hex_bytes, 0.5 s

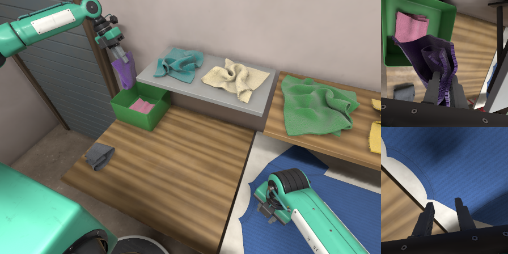R 236 678 219, 1 100 -1, 62 -1 -79, 36. L -290 464 783, 39 90 -18, 82 -43 -37, 17. Base. Camera 808, -1 75 66, 100 1 0

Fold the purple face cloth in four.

800800800800800800AD07FA8077F4800800800EBB800800800
